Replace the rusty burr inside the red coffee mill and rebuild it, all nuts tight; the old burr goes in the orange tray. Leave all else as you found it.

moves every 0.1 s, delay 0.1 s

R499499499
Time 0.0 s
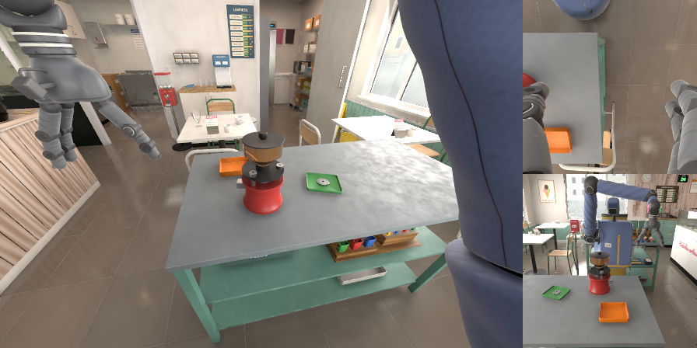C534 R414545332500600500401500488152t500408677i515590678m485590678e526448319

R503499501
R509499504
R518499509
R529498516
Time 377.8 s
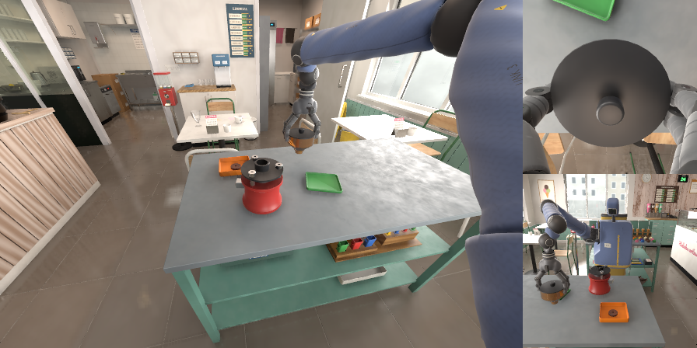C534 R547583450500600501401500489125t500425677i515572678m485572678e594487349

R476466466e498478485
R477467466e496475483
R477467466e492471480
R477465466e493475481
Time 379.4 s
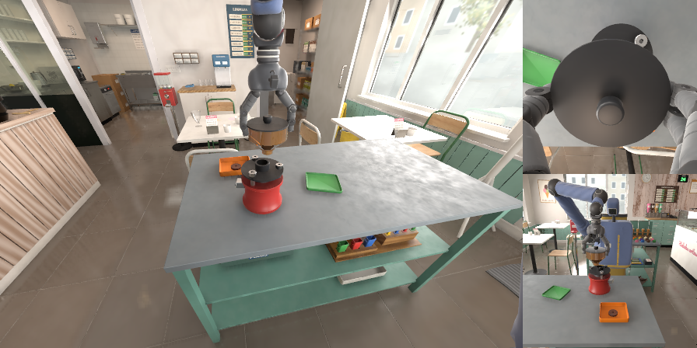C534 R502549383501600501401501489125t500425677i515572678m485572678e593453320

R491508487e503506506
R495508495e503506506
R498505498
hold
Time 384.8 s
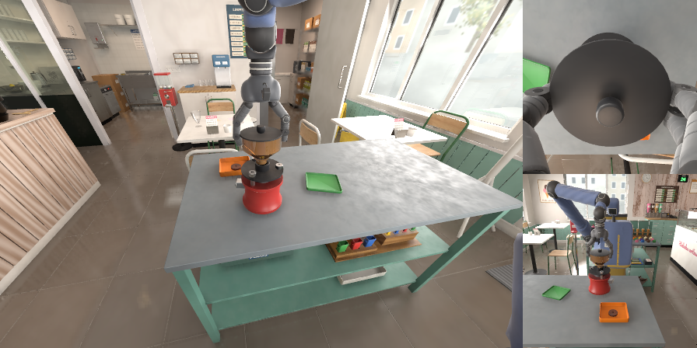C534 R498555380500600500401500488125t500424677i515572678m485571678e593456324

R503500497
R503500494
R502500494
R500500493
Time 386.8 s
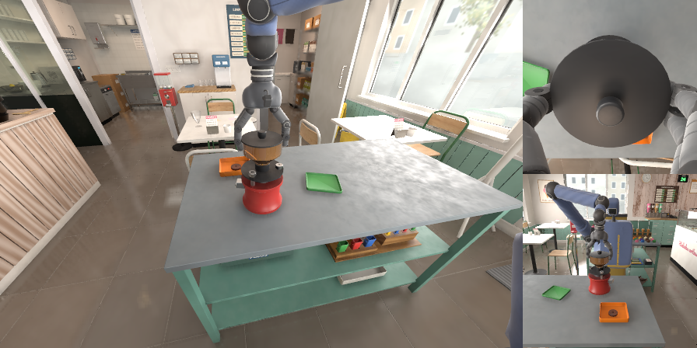C534 R498560379500600500401500488125t500424677i515572678m485571678e595458325

R499505499
R499498499
hold
hold
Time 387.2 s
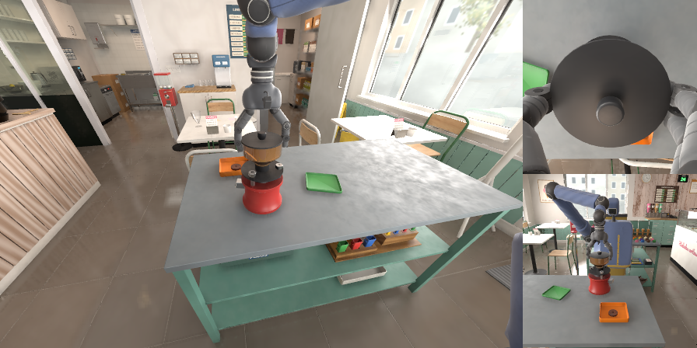C534 R498560379500600500401500488125t500424677i515572678m485571678e595458326

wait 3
R499499499t500510502i500491501m500490501
Rt500503501i500497501m500497501
Rt500499500i500501500m500501500
Rt500498500i500502500m500502500
Rt500497500i500503500m500503500
Rt500496500i500505500m500505500
Rt500491500i500513500m500514500
R499499499t500491501i500511501m500511501
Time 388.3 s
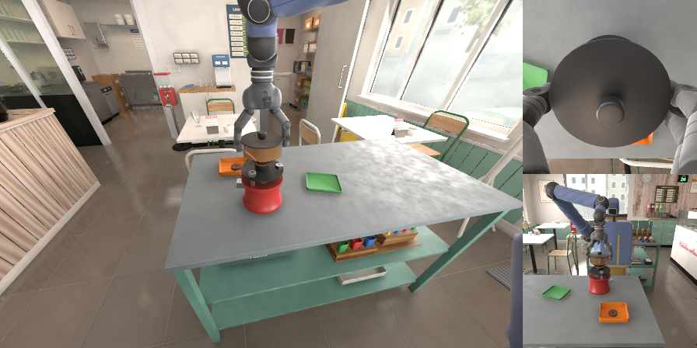C534 R498560379500600500401500488132t500421676i515575678m485575678e595458325

Rt500494501i500511500m500511500
Rt500494500m500505500
hold
hold
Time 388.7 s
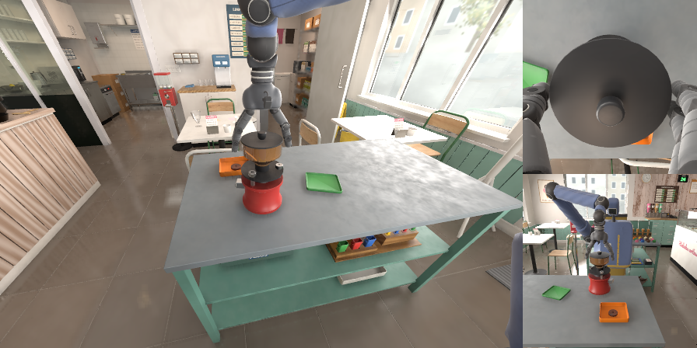C534 R498560379500600500401500488152t500411677i515589678m485589678e595458325

R499497499
R499491499
R499482499
R498470498t500501500e492480480
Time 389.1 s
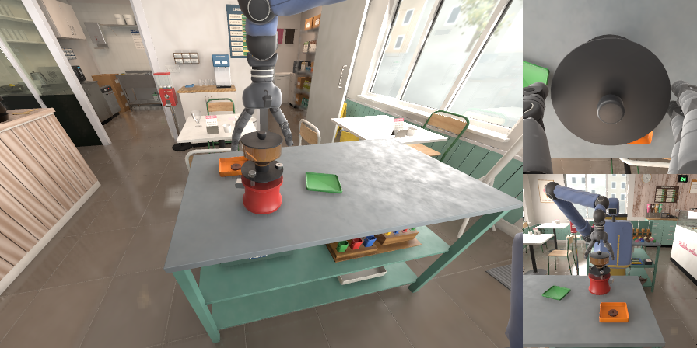C534 R498559379500600500401500488152t500407677i515590678m485591678e595458325

R499461498e487471471
R500462496e491478476
R502470493e497487484
R509479483e509493484
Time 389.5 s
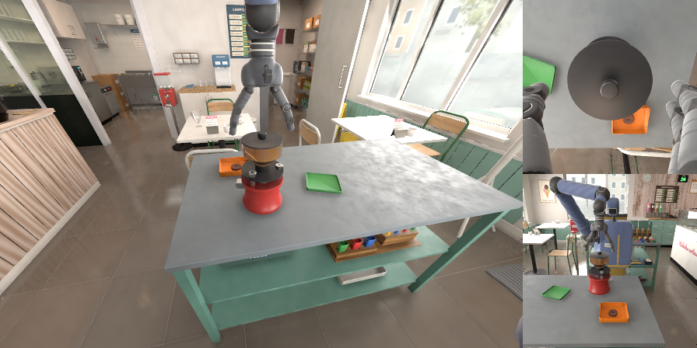C534 R498544378500600500401500488152t500408677i515590678m485591678e591448315

R515486470e522496482
R520492459e532499480
R521496454e535501480
R519499457e532504483
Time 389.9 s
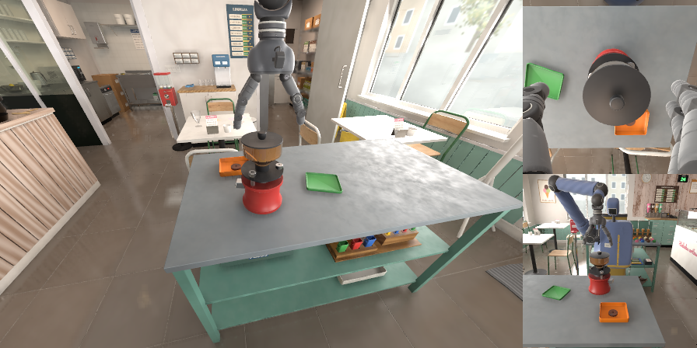C534 R503538369500600501401500488152t500408677i515590678m485591678e600445305

R515499466e525504486
R510500476e517503490
R505500485
R502499493
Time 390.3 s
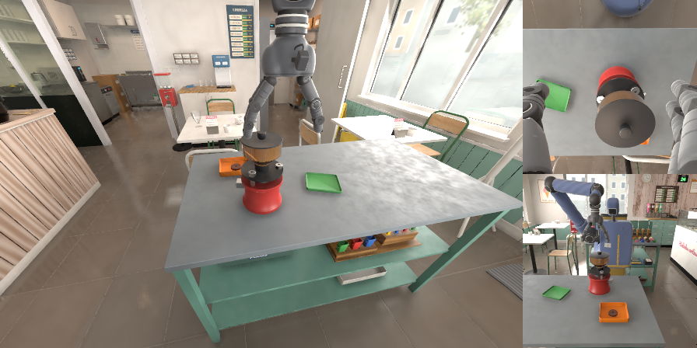C534 R512538352500600501401500488152t500408677i515590678m485591678e611446299

R500499497
hold
hold
hold
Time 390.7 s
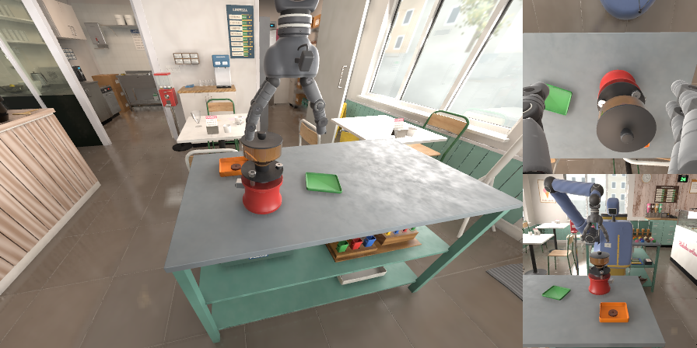C534 R513538350500600500401500488152t500408677i515590678m485591678e612447298

hold
hold
hold
hold
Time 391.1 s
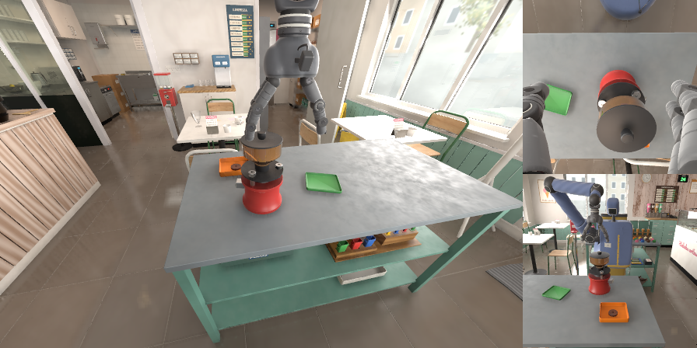C534 R513538350500600500401500488152t500408677i515590678m485591678e612447298

hold
hold
hold
hold
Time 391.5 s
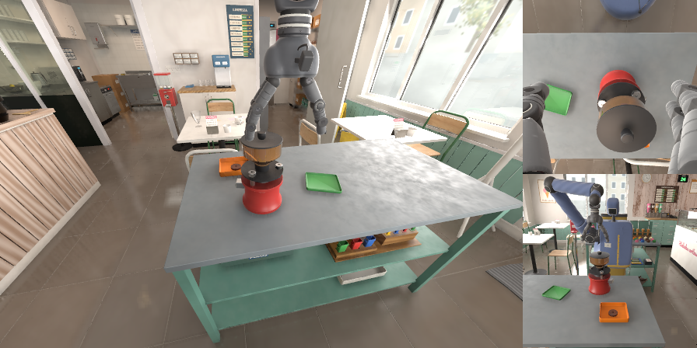C534 R513538350500600500401500488152t500408677i515590678m485591678e612447298

done
